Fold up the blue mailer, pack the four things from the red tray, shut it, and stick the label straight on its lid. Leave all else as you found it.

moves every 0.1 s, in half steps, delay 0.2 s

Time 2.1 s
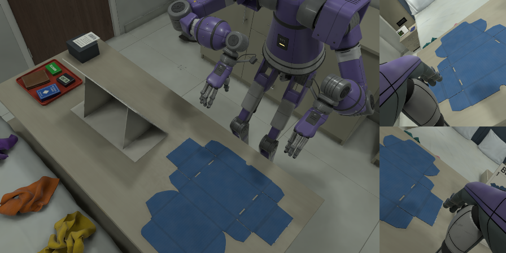C551 R533734480500600500433500426096t515488623i521606624m504606625r487607622e496692552 L599732425500600500567500574096t515512623i521394624m504394625r487393622e667730470

hold
B500501500
B501505499
B502510498
B502516497
B503521496
B504524496
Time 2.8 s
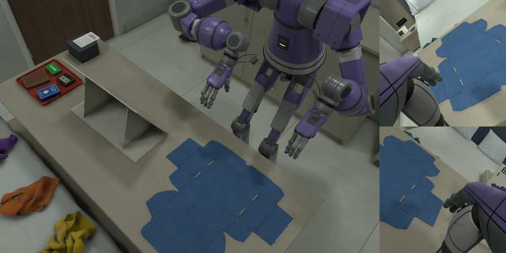C551 R535734477500600500432500426096t515488623i521606624m504606625r487607622e498692549 L601731422500600500568500574096t515512623i521394624m504394625r487393622e669730466

B504527495
B505531494
B505534493
B505535493
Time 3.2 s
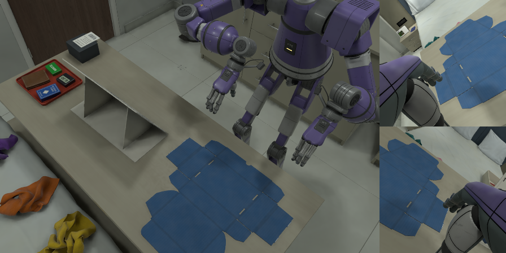C551 R540734470500600500431500427096t515488623i521606624m504606625r487607622e506692542 L605731415500600500569500573096t515512623i521394624m504394625r487393622e675730456

B506537493
B506538493
B506537493
B506536494
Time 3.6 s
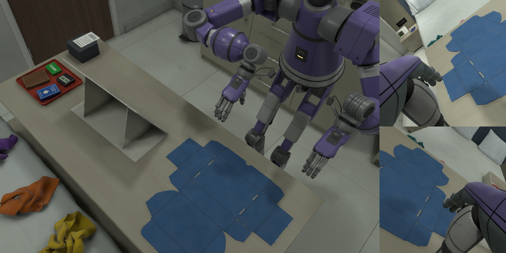C551 R548734460500600500430500429096t515488623i521606624m504606625r487607622e516692531 L613731402500600500570500571096t515512623i521394624m504394625r487393622e683730442

B505534494
B505532494
B505529494
B504525495
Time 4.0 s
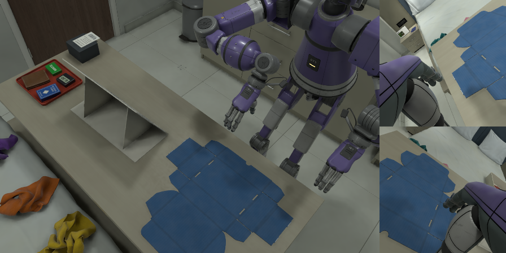C551 R557734447500600500428500430096t515488623i521606624m504606625r487607622e525692521 L620732389500600500572500570096t515512623i521394624m504394625r487393622e690730429

B503521496
B502517497
B502513498
B501508499
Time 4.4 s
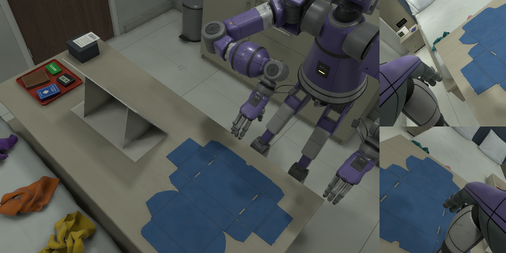C551 R562734440500600500427500431096t515488623i521606624m504606625r487607622e530692515 L624732381500600500573500569096t515512623i521394624m504394625r487393622e695730421

hold
hold
hold
R500510500e504528500 L500510500e506502497
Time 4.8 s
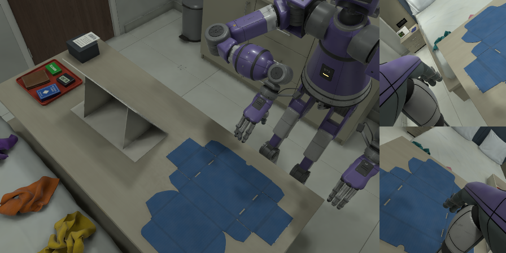C551 R563734439500600500427500431096t515488623i521606624m504606625r487607622e532692514 L625732380500600500573500569096t515512623i521394624m504394625r487393622e696730419

R502526498502500498500e512574501 L502526498502500498500e515510492
R502542500e516608498 L502542500e517522488
R500550502e520618498 L500550502e519530488
R500554502e523616496 L500554502e519534490
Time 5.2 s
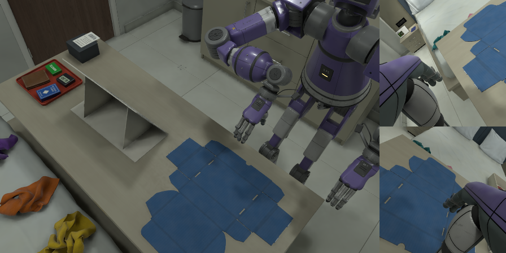C551 R563740439501600501427502431096t515488623i521606624m504606625r487607622e534706514 L625737380501600501573498569096t515512623i521394624m504394625r487393622e699732418

R500548500e521602494 L500546500e515534490
R500542498e519590492 L500540500e511532489
R500536498e519580490 L500536500e511530489
R500538500e521582490 L500538500e511528489
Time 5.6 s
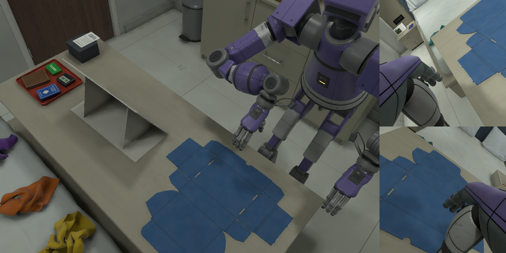C551 R563750439501600501427501431096t515488623i521606624m504606625r487607622e538728513 L625747380501600501573499569096t515512623i521394624m504394625r487393622e702739416

R500534500e523580491 L500534498e513524487
R500528500498500502500e513564489 L498528498498500502500e512520483
R500514498e497534488 L498514498e512510481
Le507500489
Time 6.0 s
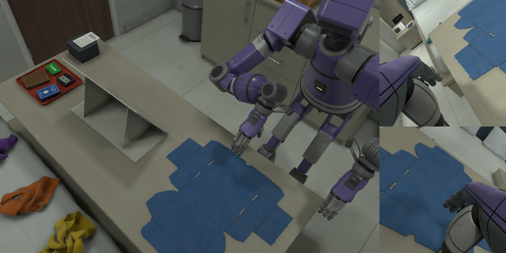C551 R563757439501600501427501431096t515488623i521606624m504606625r487607622e542744511 L625754380501600501573499569096t515512623i521394624m504394625r487393622e705745413

hold
R500500500 L500500500
hold
hold
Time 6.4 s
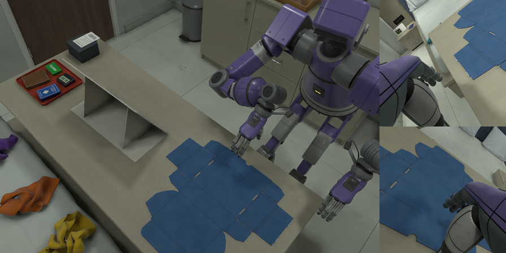C551 R563758439500600500427500431096t515488623i521606624m504606625r487607622e541745510 L625755379500600500573500569096t515512623i521394624m504394625r487393622e706744411

Lm500502500
Li498500500m500519499r500511501
Li496500500m500544485r500542494
Li495500500m502555462r502563467
Lm502540457r503550448
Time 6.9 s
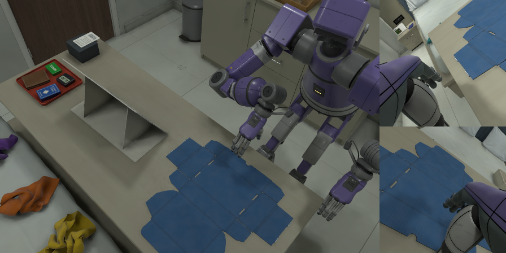C551 R563758439500600500427500431096t515488623i521606624m504606625r487607622e541745510 L625755380500600500573500569091t515512623i519394624m504417622r487411622e706744411

Li498500500m502517470r502522457
Lr501502478
Lm500501494r500500492
Lm500500495r500500496
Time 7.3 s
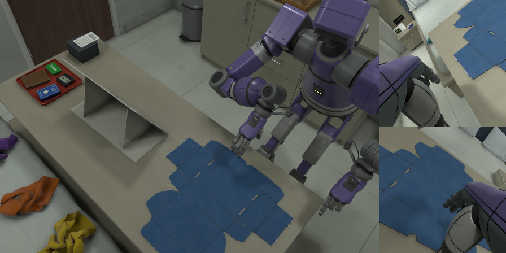C551 R563758439500600500427500431096t515488623i521606624m504606625r487607622e541745510 L625755380500600500573500569071t515512623i515395624m506457579r490460569e706744411

Rm500498500
Ri498500500m500481499r500489501
Ri496500500m500456485r500458494
Ri495500500m502445462r502437467
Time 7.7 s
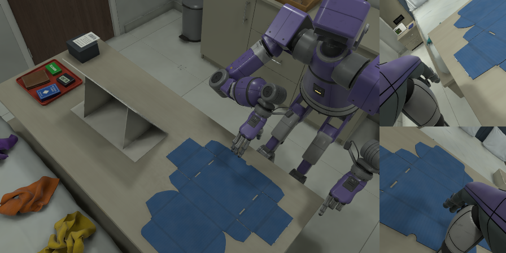C551 R563758439500600500427500431096t515488623i520606624m504593625r487599622e541745510 L625755380500600500573500569072t515512623i515394624m506457574r490460566e706744411

Rm502460457r503450448
Ri498500500m502483470r502479458
Rr501497480
Rm500499494r500499493
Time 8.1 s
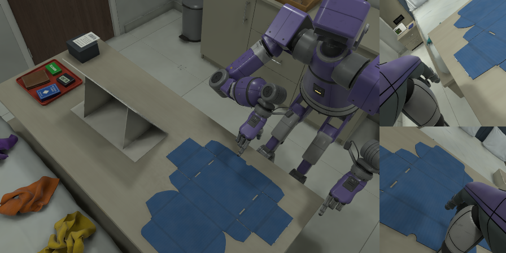C551 R563758439500600500427500431071t515488623i516604624m506544582r490540575e541745510 L625755380500600500573500569072t515512623i515394624m506457574r490460566e706744412

Rm500500495r500500495
R498502500
R490502501504496500500
R475504503508488499500e496502514
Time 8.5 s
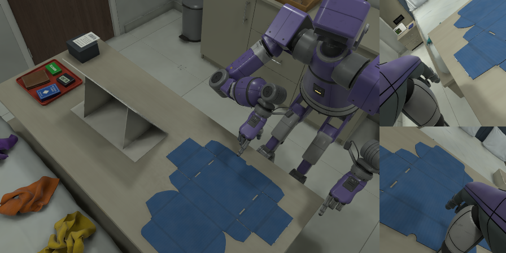C551 R563758439500600500428500431072t515488623i515606624m506543574r490540566e541745510 L625755380500600500573500569072t515512623i515394624m506457574r490460566e706744412

R461506506513480495500e497504524
R447508510515474494500e496502534
R434504515515470492500e493498542
R421500519511464491500e493498547
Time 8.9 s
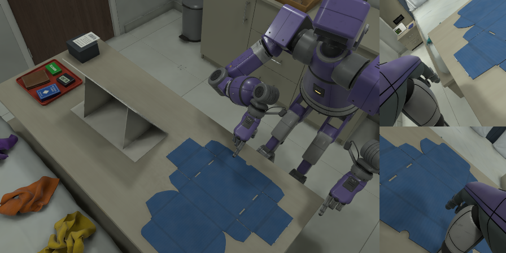C551 R555759440502600509437508423072t515488623i515606624m506543574r490540566e540745515 L625755379500600500573500569072t515512623i515394624m506457574r490460566e706745411

R415494523503462492500e492498551
R410488528497460494500e492496553
R412482530490464497500e494494552
R416478531486468500500e497494548
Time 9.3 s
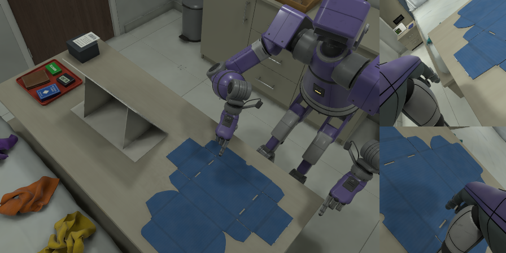C551 R538758445505599514462515409072t515488623i515606624m506543574r490540566e539744525 L625755380500600500573500569072t515512623i515394624m506457574r490460566e706745412

R424476530483472504500e497492542
R437476527485478506500e498492534
R453480521487486505500e499494524
R473488511492492503500e499498512
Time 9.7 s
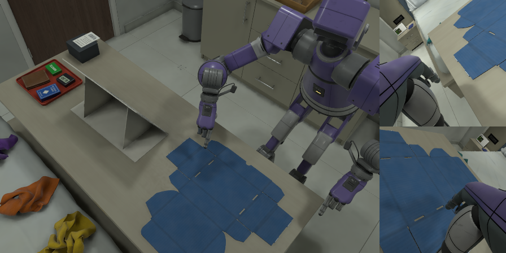C551 R521753451502600504481504402072t515488623i515606624m506543574r490540566e538743534 L625755380500600500573500569072t515512623i515394624m506457574r490460566e706745412

R489496505
hold
hold
hold
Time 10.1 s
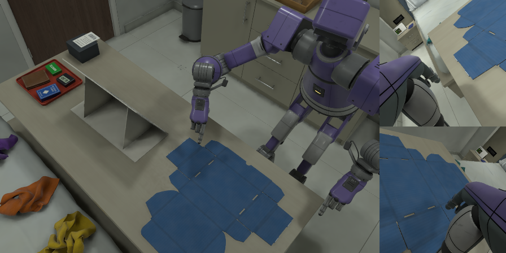C551 R518751452500600500485500401072t515488623i515606624m506543574r490540566e538743536 L625755380500600500573500569072t515512623i515394624m506457574r490460566e706745411

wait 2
R504502500500492500500t500505501i500495501 L483502508500516500500t500495501i500505501
R508506501500482500500t500511502i500490502 L468502515500530500500t500489502i500510502
R508506503500478500500t500512501i500488501 L462500516500536500500t500488501i500512501
R510506503500478500500t500511499i500487495 L460500518500538500500t500489499i500513495
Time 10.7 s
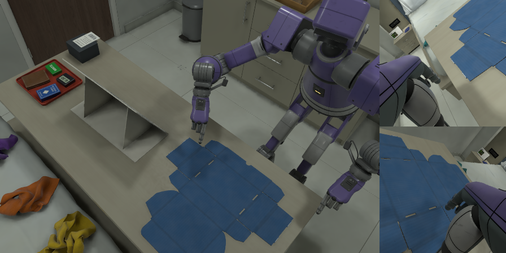C551 R519752452500600500493500400060t515496625i515598625m506543574r490540566e538743536 L621755381501600500581500558060t515504625i515402625m506457574r490460566e705744410

R510506503500478500500t500510494i500489491 L460502518502538500500t500490494i500511491
R510508503500478500500t499511487i500489484 L460502518502536502500t499489487i500511484
R510506501500478500500t501511484i501489487 L460502516500536502500t501489484i501511487
R510506501500480500500t501509488i500496493 L460500516500536502500t501491488i500504493
